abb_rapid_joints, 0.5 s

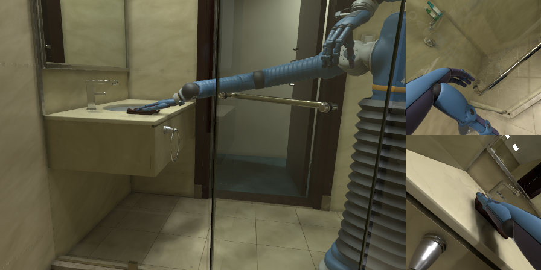R joints 27 78 -25 89 27 -54 71, 715 -862 728, 22 -23 -95, 66 -68 32, 32, tips 62 120 84, 27 161 111, 4 173 117, -18 162 114. L joints 117 27 -86 128 74 -96 100, 534 -45 1017, 0 0 -100, -100 0 0, 116, tips 15 27 139, 23 -111 142, 6 -111 142, -10 -112 137. Torso joints 236. Camera 1354 408 976, -57 -79 -21, -81 58 2
T_ROB_R: MoveAbsJ [26.8,78.1,-25.1,89.3,26.9,-53.8,70.6], vmax, fine, tool0;
T_ROB_R: g_MoveTo 31.7;
T_ROB_R: Set_thumb [61.8,120.4,83.8];
T_ROB_R: Set_index [26.7,161.0,110.9];
T_ROB_R: Set_middle [4.0,173.2,116.6];
T_ROB_R: Set_ring [-18.2,162.2,113.6];
T_ROB_L: MoveAbsJ [117.3,27.0,-86.2,128.1,74.4,-96.3,99.8], vmax, fine, tool0;
T_ROB_L: g_MoveTo 116.2;
T_ROB_L: Set_thumb [15.2,26.8,138.8];
T_ROB_L: Set_index [23.0,-110.8,142.2];
T_ROB_L: Set_middle [6.0,-110.9,142.1];
T_ROB_L: Set_ring [-10.5,-111.6,137.4];
Set_torso [236.0];

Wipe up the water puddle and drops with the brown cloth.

T_ROB_R: MoveAbsJ [39.8,67.9,-26.7,74.6,28.9,-51.2,53.6], vmax, fine, tool0;
T_ROB_R: g_MoveTo 29.4;
T_ROB_R: Set_thumb [62.8,120.2,84.0];
T_ROB_R: Set_index [27.0,160.8,111.2];
T_ROB_R: Set_middle [5.7,169.9,120.6];
T_ROB_R: Set_ring [-18.3,165.0,109.9];
T_ROB_L: MoveAbsJ [117.3,27.0,-86.2,128.1,74.5,-96.3,99.8], vmax, fine, tool0;
